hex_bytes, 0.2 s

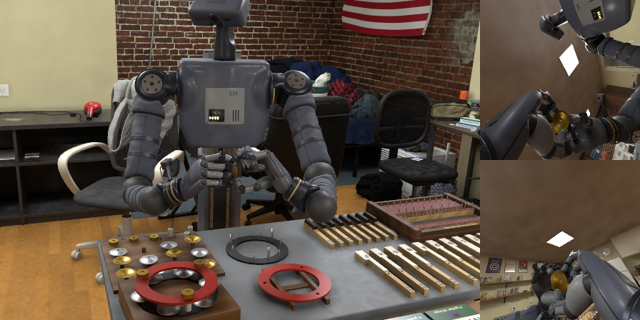R 4 335 1107, 100 1 9, 6 -81 -58, 22, tips 17 21 106, 17 72 108, 7 44 65, -10 42 58, -21 41 52. L -8 335 1106, -99 4 -16, 12 81 -57, 22, tips 16 -21 106, 17 -72 107, 6 -44 68, -10 -40 61, -21 -39 55. Base. Camera 584, 1 27 96, 100 -3 0

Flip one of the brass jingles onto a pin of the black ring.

800800800800800800ECC8008008008008008008008008008008008008008008008058047FD800800800ED67FE7F37FA80C8107FC8007FF7E88017F47F8800800800800800800
